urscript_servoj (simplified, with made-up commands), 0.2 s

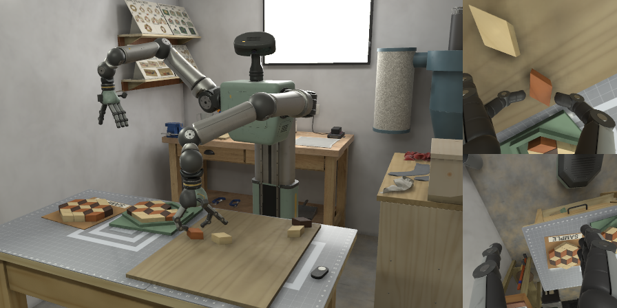R joints -10 137 2 93 -74 45 15, 445 -534 1273, 0 0 -100, 0 100 0, 126, tips 0 -75 145, 23 74 147, 0 74 147, -23 74 147. L joints 98 5 -127 48 -67 30 -73, 687 139 1001, 0 0 -100, 87 -49 0, 43, tips 0 31 129, 23 -103 129, 0 -29 131, -23 -102 129. Torso joints 839. Base. Camera 1684 994 1570, -80 -56 -23, -57 82 -2
right: servoj([-0.1782, 2.3830, 0.0300, 1.6261, -1.2876, 0.7816, 0.2633])
right: rq_move(0)
right: set_thumb([0.000, -0.075, 0.145])
right: set_index([0.023, 0.074, 0.147])
right: set_middle([0.000, 0.074, 0.147])
right: set_ring([-0.023, 0.074, 0.147])
left: servoj([1.7154, 0.0911, -2.2229, 0.8412, -1.1622, 0.5223, -1.2676])
left: rq_move(169)
left: set_thumb([0.000, 0.031, 0.129])
left: set_index([0.023, -0.103, 0.129])
left: set_middle([0.000, -0.029, 0.131])
left: set_ring([-0.023, -0.102, 0.129])
set_torso([0.839])
set_base([0.000, 0.000, 0.0000])

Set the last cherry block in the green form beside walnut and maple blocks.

right: servoj([-0.1775, 2.3822, 0.0291, 1.6264, -1.2877, 0.7813, 0.2626])
left: servoj([1.7030, 0.0859, -2.2261, 0.8317, -1.1531, 0.5182, -1.2659])
left: rq_move(188)
left: set_thumb([0.000, 0.025, 0.129])
left: set_index([0.023, -0.103, 0.130])
left: set_middle([0.000, -0.023, 0.130])
left: set_ring([-0.023, -0.103, 0.129])
set_base([0.000, 0.000, -0.0002])
